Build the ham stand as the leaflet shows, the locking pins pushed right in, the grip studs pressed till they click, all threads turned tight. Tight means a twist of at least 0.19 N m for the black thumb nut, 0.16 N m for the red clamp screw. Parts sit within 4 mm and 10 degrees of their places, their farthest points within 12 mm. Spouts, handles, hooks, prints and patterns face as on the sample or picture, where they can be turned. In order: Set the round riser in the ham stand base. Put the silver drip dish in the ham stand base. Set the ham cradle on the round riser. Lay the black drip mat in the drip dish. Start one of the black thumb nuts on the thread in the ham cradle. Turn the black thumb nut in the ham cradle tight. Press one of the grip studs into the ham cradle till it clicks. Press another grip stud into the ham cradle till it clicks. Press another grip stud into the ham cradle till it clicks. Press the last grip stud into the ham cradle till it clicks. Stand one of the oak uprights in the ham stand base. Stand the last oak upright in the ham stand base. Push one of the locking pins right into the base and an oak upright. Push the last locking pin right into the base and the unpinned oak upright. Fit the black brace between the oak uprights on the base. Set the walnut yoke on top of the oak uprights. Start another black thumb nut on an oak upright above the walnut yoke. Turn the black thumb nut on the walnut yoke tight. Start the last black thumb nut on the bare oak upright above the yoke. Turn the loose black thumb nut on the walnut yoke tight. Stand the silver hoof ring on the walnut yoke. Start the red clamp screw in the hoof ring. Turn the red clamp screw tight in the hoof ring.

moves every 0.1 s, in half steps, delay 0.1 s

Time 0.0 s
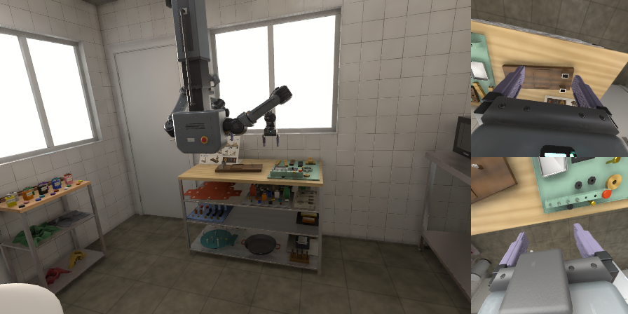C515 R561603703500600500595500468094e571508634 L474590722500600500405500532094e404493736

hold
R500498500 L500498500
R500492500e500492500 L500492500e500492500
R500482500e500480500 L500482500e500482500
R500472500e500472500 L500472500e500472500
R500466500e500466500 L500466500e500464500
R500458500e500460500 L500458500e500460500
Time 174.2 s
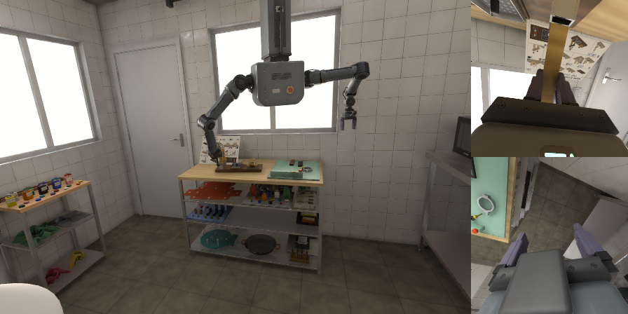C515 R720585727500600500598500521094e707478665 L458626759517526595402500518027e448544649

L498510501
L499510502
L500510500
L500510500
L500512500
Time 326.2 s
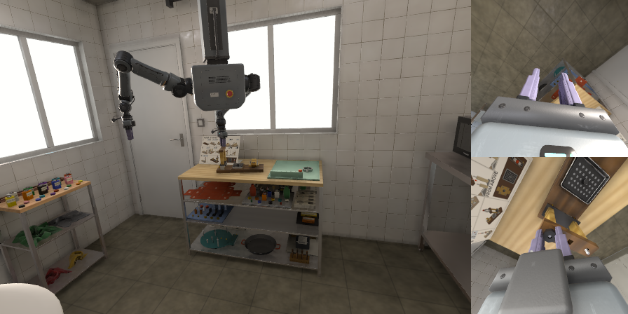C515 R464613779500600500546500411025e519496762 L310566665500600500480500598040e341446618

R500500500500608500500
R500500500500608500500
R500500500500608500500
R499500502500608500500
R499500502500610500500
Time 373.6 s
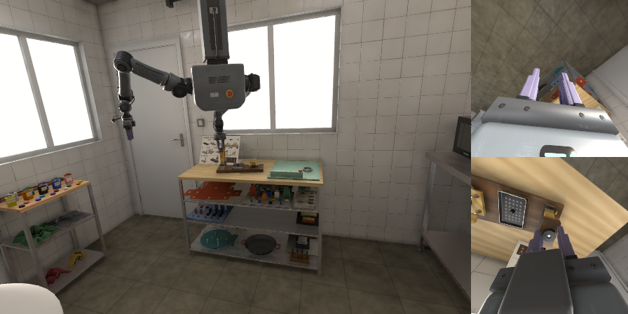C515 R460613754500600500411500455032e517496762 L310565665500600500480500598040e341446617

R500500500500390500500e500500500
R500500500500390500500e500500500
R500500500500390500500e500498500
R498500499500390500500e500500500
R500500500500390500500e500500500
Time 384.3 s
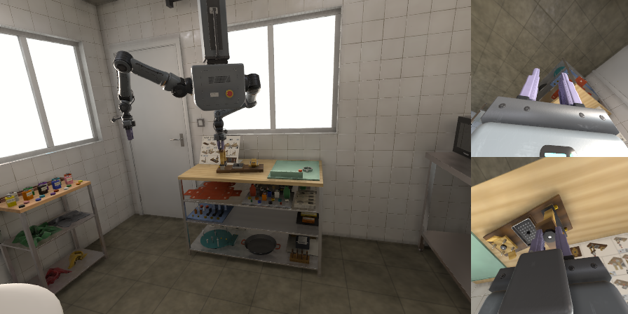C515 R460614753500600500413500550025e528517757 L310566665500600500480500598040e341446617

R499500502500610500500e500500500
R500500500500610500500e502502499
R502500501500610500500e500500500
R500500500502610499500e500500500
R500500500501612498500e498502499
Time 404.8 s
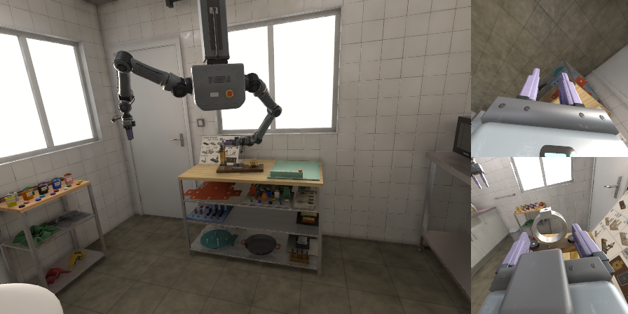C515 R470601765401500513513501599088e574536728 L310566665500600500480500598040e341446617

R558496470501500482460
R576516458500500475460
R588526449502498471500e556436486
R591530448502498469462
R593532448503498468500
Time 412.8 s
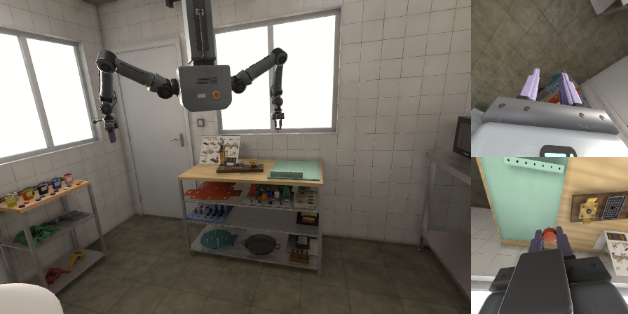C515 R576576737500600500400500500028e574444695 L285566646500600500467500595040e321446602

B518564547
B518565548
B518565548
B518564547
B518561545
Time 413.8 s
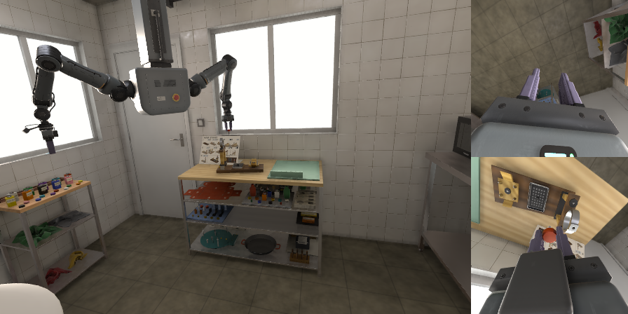C515 R476576764500600500406500467028e487444723 L230565582500600500438500579040e279446553

B507521516
B504512509
hold
hold
hold
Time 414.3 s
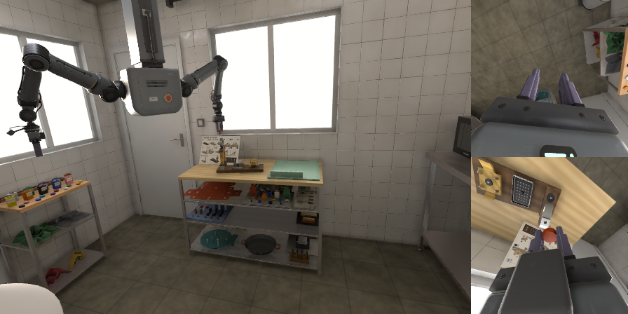C515 R460576765500600500407500462028e473444724 L224565571500600500434500575040e274446544

hold
R504510501
R507518504
R507522504500498500500
R507518504
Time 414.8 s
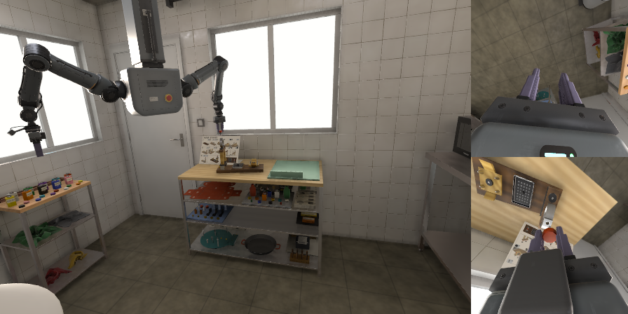C515 R461578765500600500407500462028e474445726 L224566571500600500434500575040e275446544

R504510501
hold
hold
R500502500
R502506501
R502508501
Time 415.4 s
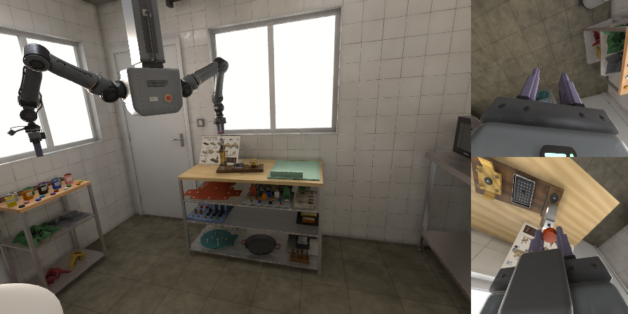C515 R462581766500600500408500461028e474447727 L224566571500600500434500575040e274446544

R500510500
R500510500
R500512500
R500512500
R500512500
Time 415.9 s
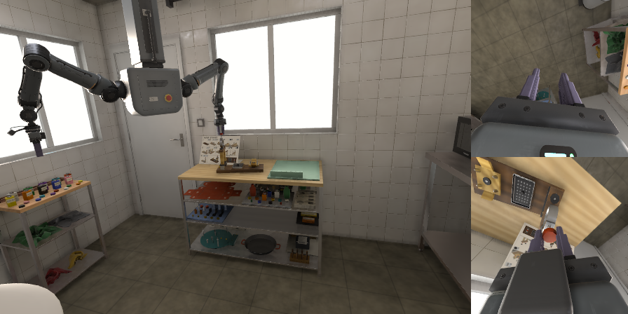C515 R462584766500600500408500461028e475449728 L224566571500600500434500575040e274446544

R500510500
R500510500
R500510500
R500512500
R500512500
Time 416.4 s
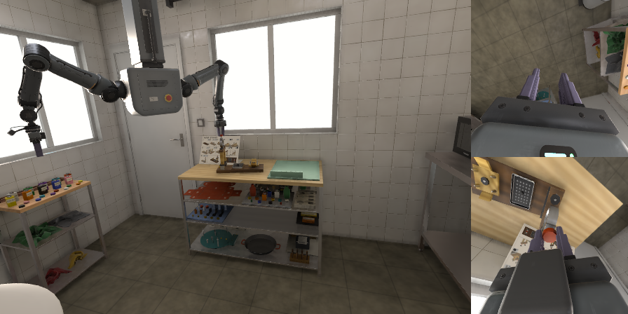C515 R462587766500600500408500461028e475452730 L224566571500600500434500575040e274446544

R500510500
R499510502
R500512500
R500514500
R498500499500500500500
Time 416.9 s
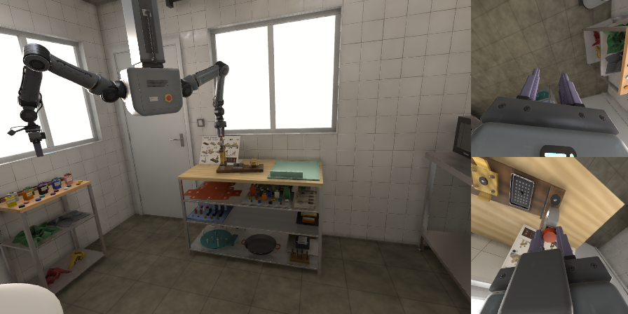C515 R462589766500600500408500461028e475453731 L224566571500600500434500575040e274446544

R499500498
hold
hold
hold
hold
R500502500500504500504
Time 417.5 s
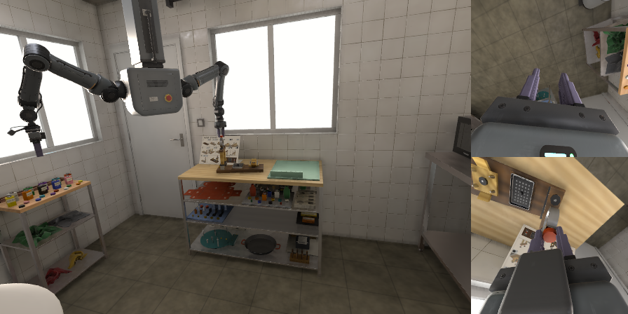C515 R462589766500600500408500461028e475453731 L224566571500600500434500575040e274446544

R500502500500530500500
R500500500500558500500
R500502500500586500500
R500502500498606499500
R500502500498614499500
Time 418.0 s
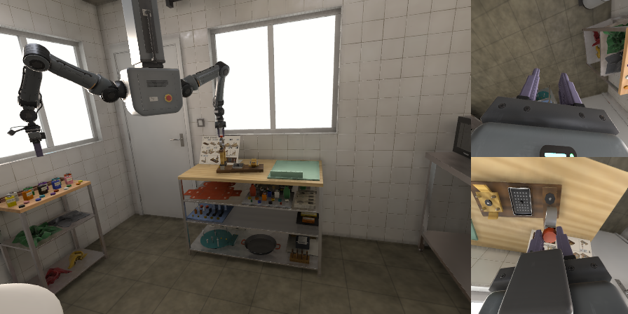C515 R462589766500600500400500501029e476454730 L224566571500600500434500575040e274446544

R500502500500616500500
R501502498500616500500e514516485
R501502498500616500500
R500502500500616500500
R500502500498616499500
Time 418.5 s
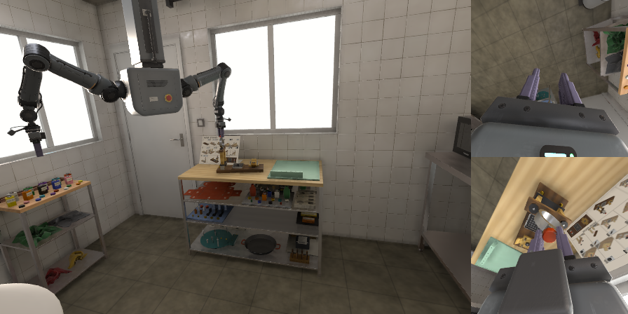C515 R462589766500600500454500589029e479457727 L224566571500600500434500575040e274446544

R500502500498616499500e514518485
R502502499500616500500
R502502499500616500500
R501502498498616499500
R501502498498616499500
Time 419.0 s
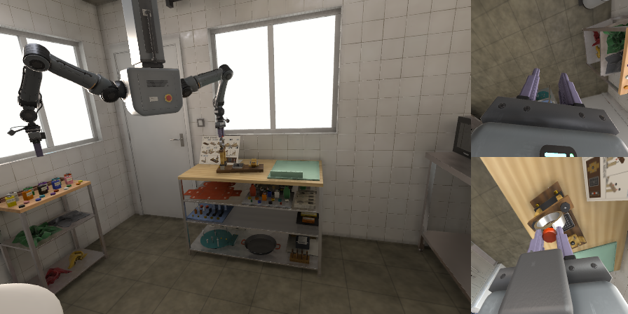C515 R462589766500600500558500581029e483461723 L224566571500600500434500575040e274446544

R501502498500616500500
R501502498500616500500e509518488
R501502498498612499500
R501502498498596499500
R501502498500574500500
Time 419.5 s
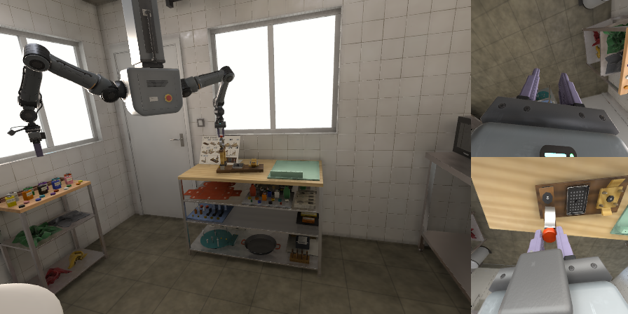C515 R462589766500600500599500487029e485465720 L224566571500600500434500575040e274446544

R501500498500542500500
hold
R501502498498502499500
hold
R501502498500500500510
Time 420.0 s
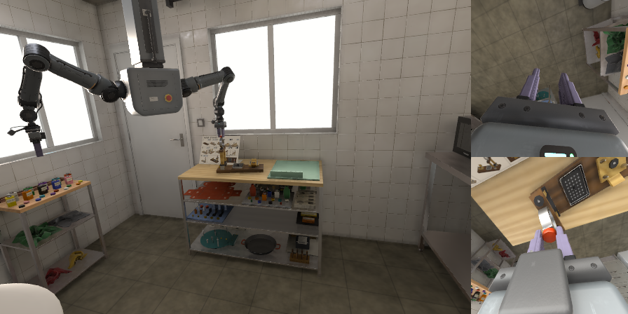C515 R462589766500600500588500453029e485466719 L224566571500600500434500575040e274446544

R501502498500500500506
hold
hold
R500500500498494499500
R499498502500470500500e499502502
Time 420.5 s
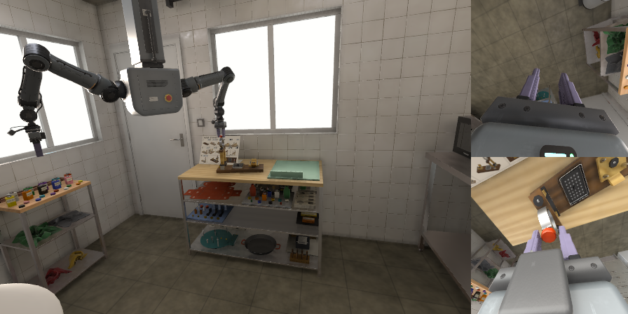C515 R462590765500600500588500453039e485466719 L224566571500600500434500575040e274446544

R499500502500444500500
R500500500500416500500
R500500500500396500500
R500500500500388500500
R500500500500386500500e494490509
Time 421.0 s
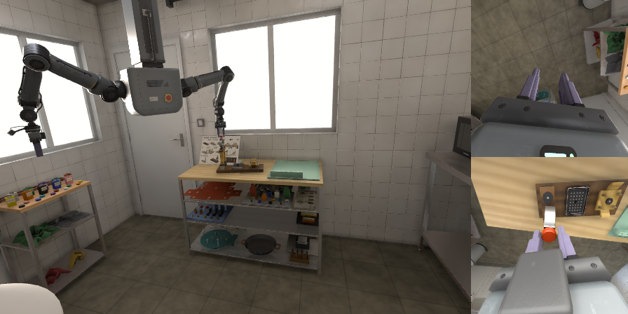C515 R463589766500600500599500512035e484464721 L224566571500600500434500575040e274446544

R499500502500386500500
R500500500500388500500
R498500499500388500500
R500500500500386500500
R499500502500386500500e491488510
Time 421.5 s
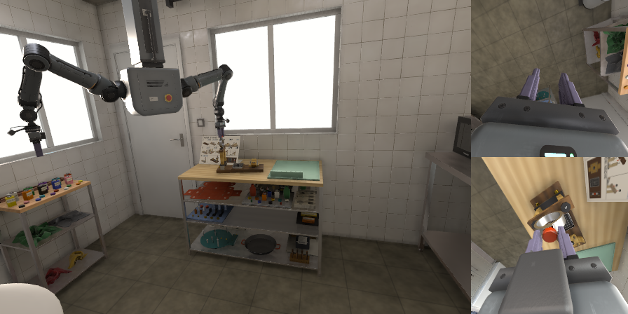C515 R462590766500600500537500593035e482460724 L224566571500600500434500575040e274446544

R502500501500388500500
R500500500500388500500
R500498500500386500500
R500498500499386502500e492490508
R500500500499388502500
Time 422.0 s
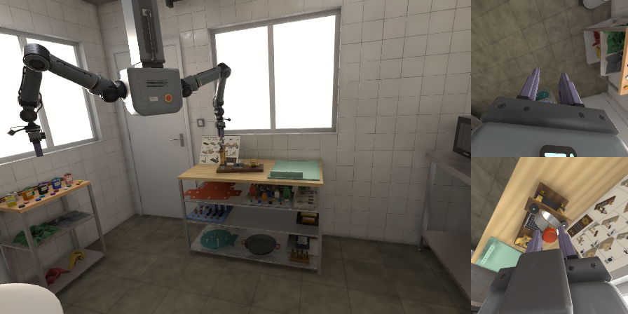C515 R462589766500600500436500577035e478457728 L224565571500600500434500575040e274446544

R500500500500388500500
R500500500500386500500
R500500500500386500500
R500500500500388500500
R500500500500388500500e489492509
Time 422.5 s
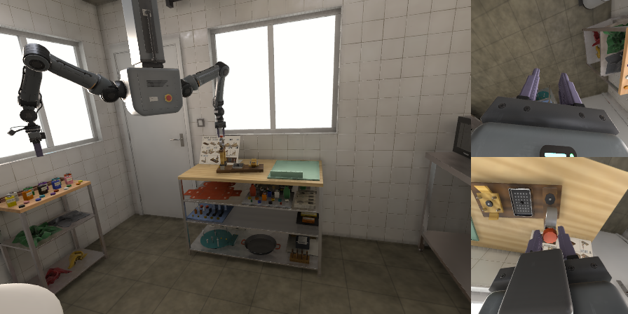C515 R462589766500600500402500481035e475454731 L224566571500600500434500575040e274446544

R500500500499386502500
R500500500499386502500
R500500500500388500500
R500500500500388500500
R500500500500390500500e489492511
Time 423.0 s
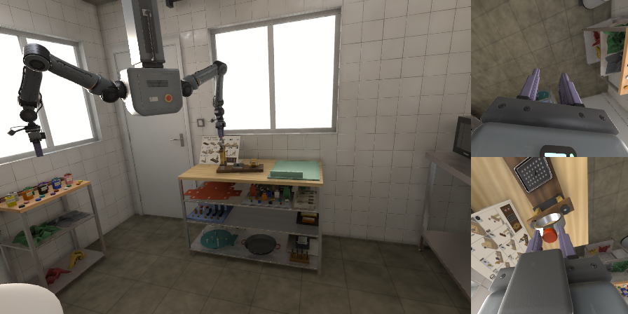C515 R462589766500600500469500405035e471451735 L224565571500600500434500575040e275447544

R500500500499406502500
R501500498499426502488
R500500500500458500500
hold
hold
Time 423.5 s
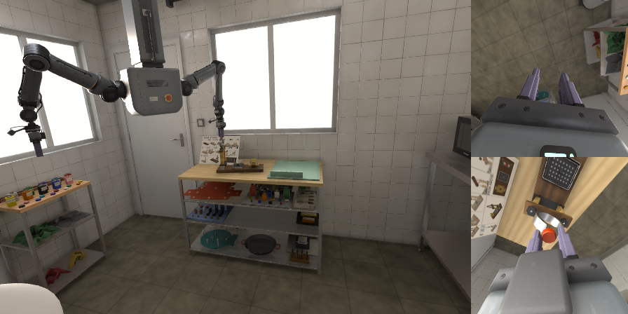C515 R462589766500600500543500410035e468449738 L224566571500600500434500575040e274446544

hold
hold
R500500500500504500500
R500500500500528500493
R500500500500558500504
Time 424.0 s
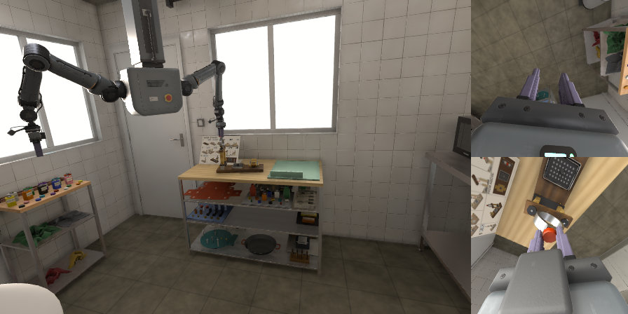C515 R462589766500600500543500410029e468450738 L224566571500600500434500575040e274446544

R500500500500584500500
R500500500500602500500
R500500500500612500500
R500500500501614498500e519512482
R500500500501612498500
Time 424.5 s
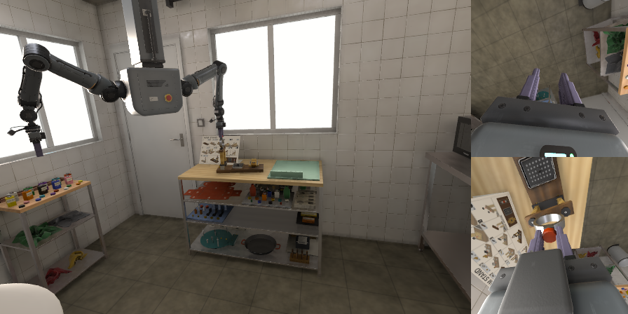C515 R462589766500600500465499406029e471451735 L224566571500600500434500575040e274446544

R502500501500612500500
R502500499500612500500
R500500500501612498500
R500500500501614498500
R502500501498614499500e514514485
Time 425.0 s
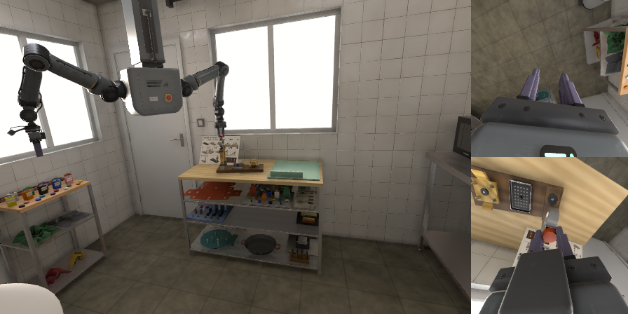C515 R462590766500600500401500485029e475454731 L224566571500600500434500575040e274446544

R502500499498612499500
R501500498501612498500
R501500498499612498500
R500500500498612499500
R501500498498614499500e514516485
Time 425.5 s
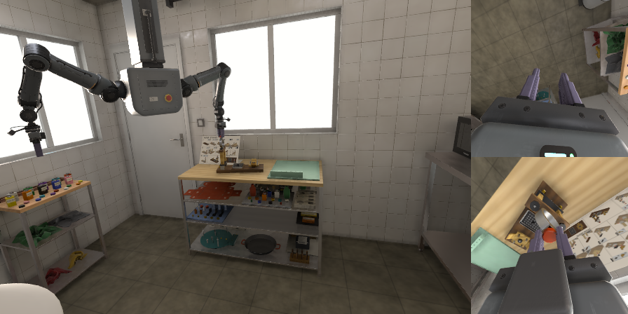C515 R462590766500600500439500579029e479457727 L224565571500600500434500575040e274446544

R501500498498614499500
R501500498498612499500
R501500498498612499500
R501500498498612499500
R501500498498614499500e512516487
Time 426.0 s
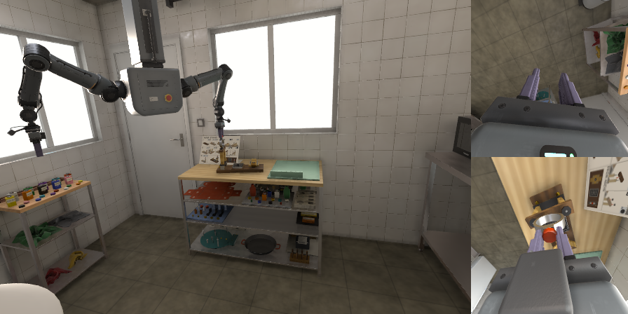C515 R462590766500600501540499592029e482461724 L224566571500600500434500575040e274446544

R500500500499614502500
R500500500499612502500
R500500500500612500500
R500500500500610500500
R500500500500594500500e510518486
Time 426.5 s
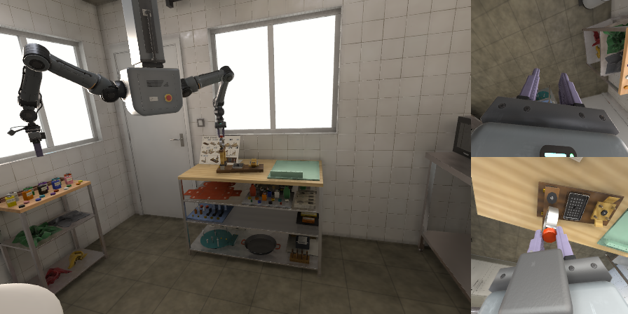C515 R462590766500600500600500509029e484464721 L224566571500600500434500575040e274446544

R500500500500572500500
R500500500500540500500
R500500500500514500500
hold
hold
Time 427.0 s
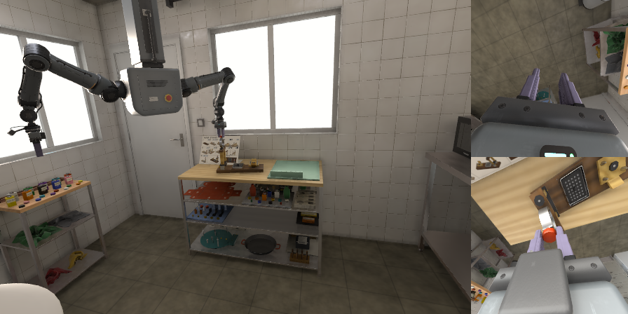C515 R462590766500600500590500456029e486467719 L224565571500600500434500575040e274446544

R500500500500500500510
R500500500500500500506
hold
hold
hold
hold
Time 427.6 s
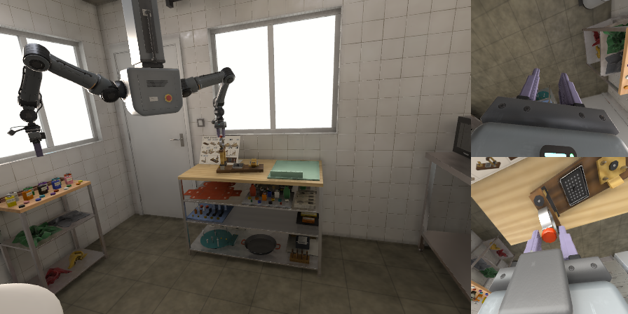C515 R462590766500600500590500456036e486467719 L224566571500600500434500575040e274446544

R500500500500494500500
R500500500500470500500
R500500500500444500500
R498500499500416500500
R500500500500396500500
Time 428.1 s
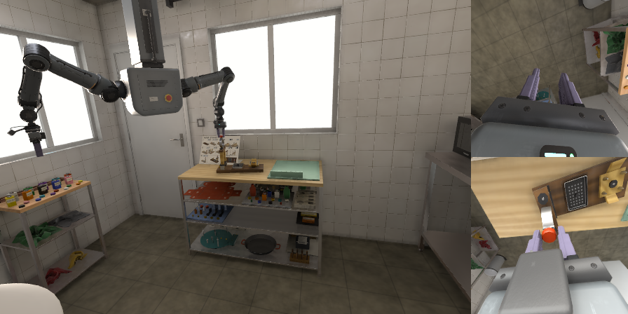C515 R462590766500600500599500484035e485466720 L224566571500600500434500575040e274446544

R500500500500388500500
R500500500500388500500
R500500500500388500500e494490509
R500500500500386500500
R499500502500386500500
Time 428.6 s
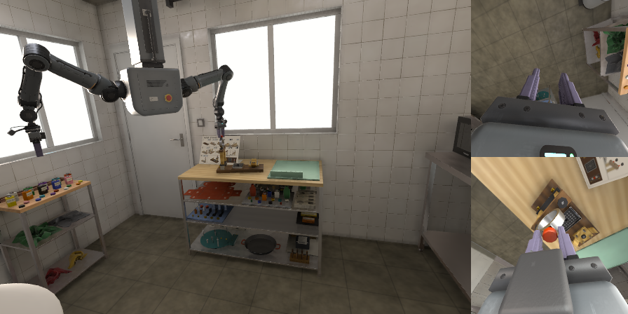C515 R462590766500600500562500578035e483462723 L224565571500600500434500575040e274446544

R500500500500388500500
R502500501500388500500
R502500501500386500500e492490508
R500498500500386500500
R500498500500388500500
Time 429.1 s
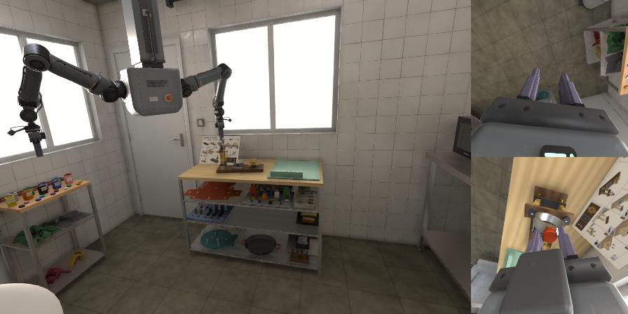C515 R462590766500600500461500592035e480459726 L224566571500600500434500575040e274446544

R500500500500388500500
R500502500500386500500
R500500500500386500500e491492510
R500500500500386500500
R500500500500388500500
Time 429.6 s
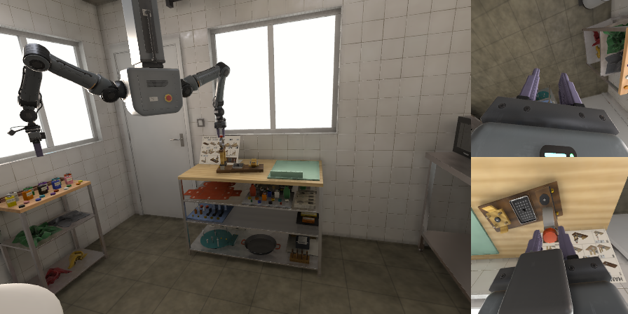C515 R462590766500600500401500510035e477455730 L224565571500600500434500575040e274446544

R500500500500388500500
R500498500500386500500
R500500500500386500500
R500500500500386500500e489494511
R500500500498388499500
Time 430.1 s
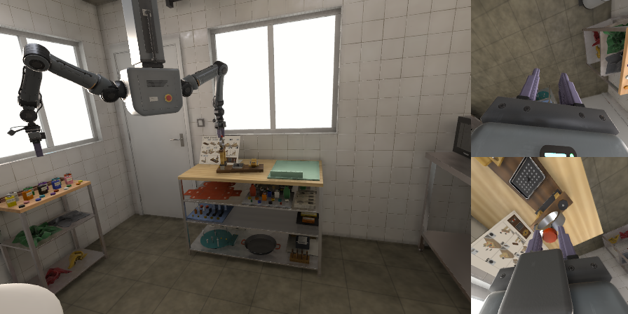C515 R462590766500600500444500417035e473452734 L224566571500600500434500575040e274446544

R500500500498388499500
R500500500499390502500
R498500499499406502500
R500500500500428500488
R500500500500458500500
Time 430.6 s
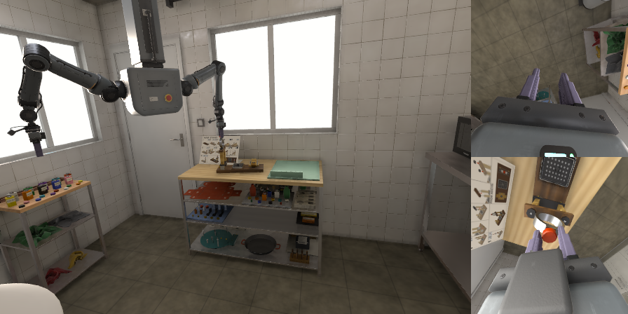C515 R462590766500600500536500407035e469450738 L224566571500600500434500575040e274446544

hold
hold
hold
hold
R500500500500506500500
